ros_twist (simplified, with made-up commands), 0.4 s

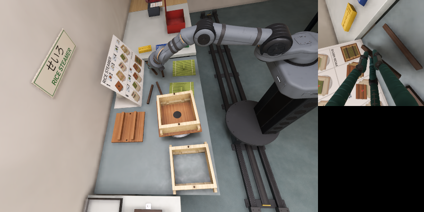R 825 -221 55, 43 -53 -73, -90 -25 -35, 17. Base. Camera 615 580 813, 15 -51 -85, -99 -3 -16

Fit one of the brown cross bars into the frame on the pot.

twist: {linear: {x: -0.047, y: 0.114, z: 0.094}, angular: {x: 0.08, y: -0.04, z: 0.68}}
gripper: {position: 0.009}
cmd_vel: {linear: {x: 0.000, y: 0.000}, angular: {z: 0.000}}
